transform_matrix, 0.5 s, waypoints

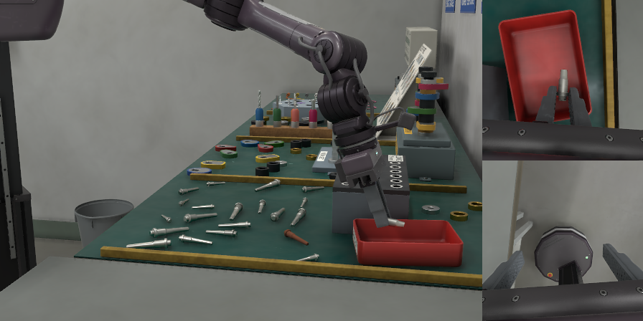R 404 -215 1004, 0 0 -100, -41 -91 0, 110. L 626 496 976, 27 21 -94, 62 -78 0, 17. Base. Camera 1348 -226 1311, -83 51 -23, 53 85 -1
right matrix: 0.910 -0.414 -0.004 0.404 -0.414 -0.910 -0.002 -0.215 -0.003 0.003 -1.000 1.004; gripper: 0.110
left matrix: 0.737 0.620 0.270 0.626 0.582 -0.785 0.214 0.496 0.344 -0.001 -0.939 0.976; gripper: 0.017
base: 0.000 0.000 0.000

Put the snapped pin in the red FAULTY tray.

right matrix: 0.910 -0.414 -0.003 0.404 -0.414 -0.910 -0.002 -0.215 -0.003 0.003 -1.000 1.004
left matrix: 0.737 0.619 0.270 0.627 0.581 -0.785 0.214 0.496 0.345 -0.001 -0.939 0.941; gripper: 0.000
